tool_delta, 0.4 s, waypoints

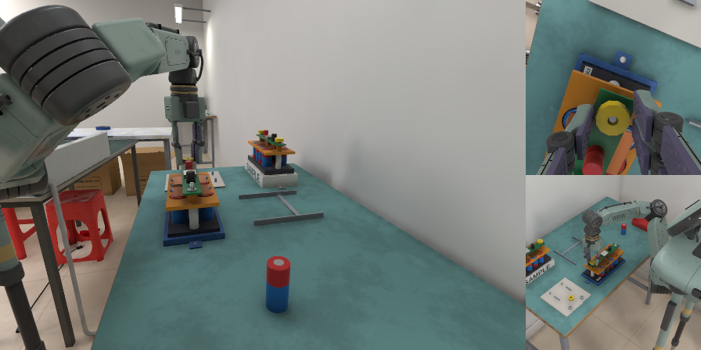R -189 157 664, 0 100 0, 79 0 62, 34. Camera 284, 1 29 96, 100 -2 0

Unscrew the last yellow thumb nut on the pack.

R500499499500500462487
